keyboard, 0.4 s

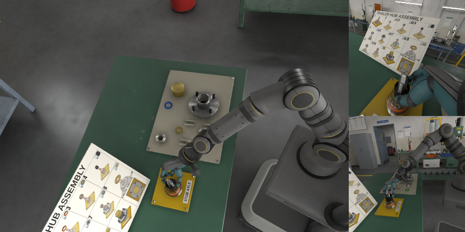R -150 982 259, -12 84 -53, -97 0 23, 22, tips 14 16 105, 12 64 107, 5 38 54. Base. Camera 1059, -12 88 47, 99 14 0

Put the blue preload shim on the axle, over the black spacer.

> z38 thumb -1 -21 -4 index 1 16 -3 middle 0 0 6
